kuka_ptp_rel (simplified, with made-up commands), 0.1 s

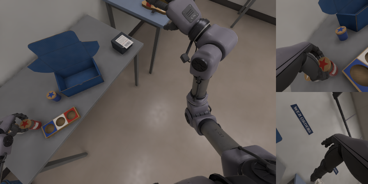R joints 27 14 134 35 -62 -20, 574 -215 472, 85 20 -48, 34 48 81, 96, tips 15 -12 123, 26 105 124, 5 106 125, -16 106 122, -40 102 103. L joints -4 53 98 43 -54 17, 477 549 88, 0 0 -100, -99 -13 0, 50, tips 15 -14 125, 23 -79 125, 5 -79 125, -12 -43 55, -28 -40 51. Torso joints 471. Base. Camera 213 -18 758, 34 -11 -93, -31 -95 0

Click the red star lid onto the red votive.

R: PTP_REL {A1 0.02, A2 0.10, A3 -0.01, A4 0.04, A5 0.03, A6 0.05}
L: PTP_REL {A1 0.53, A2 -1.26, A3 -0.86, A4 -0.61, A5 0.00, A6 -0.97}
L: GRIP(34.7)
